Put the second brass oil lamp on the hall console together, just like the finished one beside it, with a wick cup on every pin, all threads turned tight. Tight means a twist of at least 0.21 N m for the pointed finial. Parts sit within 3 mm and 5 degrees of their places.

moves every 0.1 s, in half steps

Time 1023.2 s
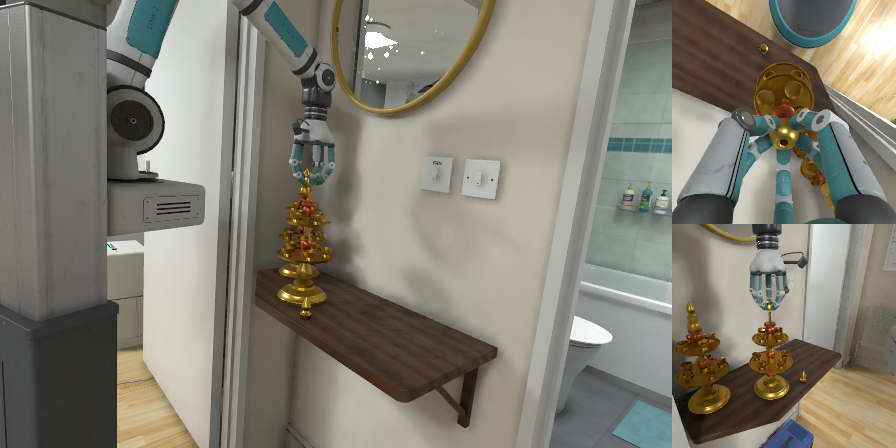C509 R486514513500600499476501597026t500479646i521494646m513518645r487517646l479494646e420405451

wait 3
R501498497i463506473m478473475r523473473l537506473
hold
hold
R500498496
hold
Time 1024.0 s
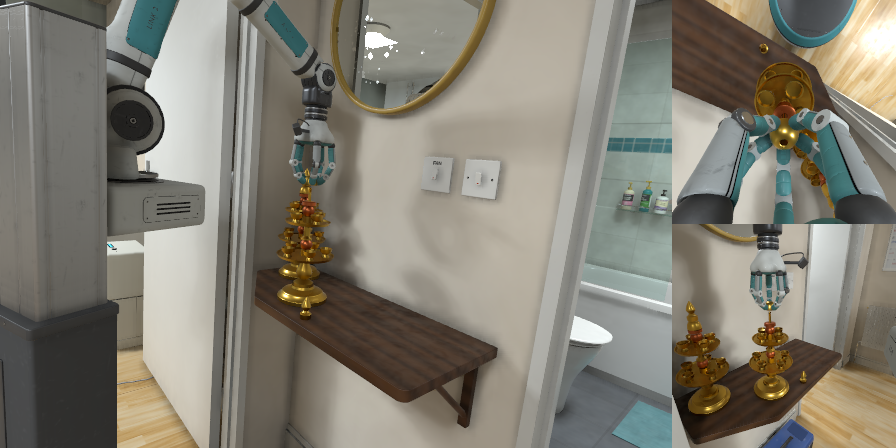C509 R487514512500600500476500597026t500479646i521494646m512518645r487517645l479494646e420405451

hold
R499500498
R499504498
R499506498
R499508498
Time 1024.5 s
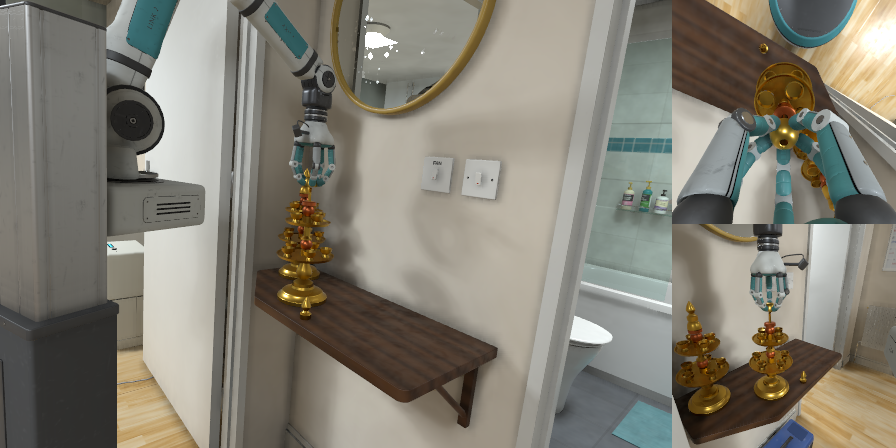C509 R487515513500600500476500597026t500479646i521494646m512518645r487517645l479494646e421405451

R499508498
R499508498
R499506498t500528481i463505474r524474474l537505474
hold
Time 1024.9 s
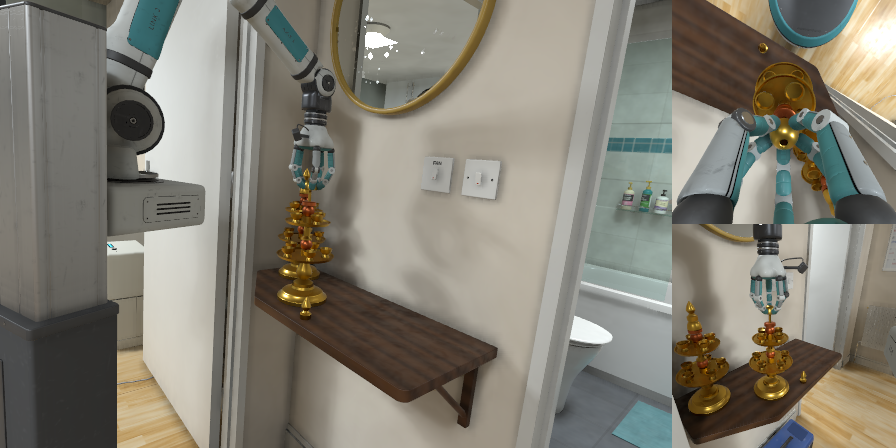C509 R487517513500600500476500597026t500479646i521494646m513518645r487517645l479494646e421406452

hold
hold
R499510498
R499524498
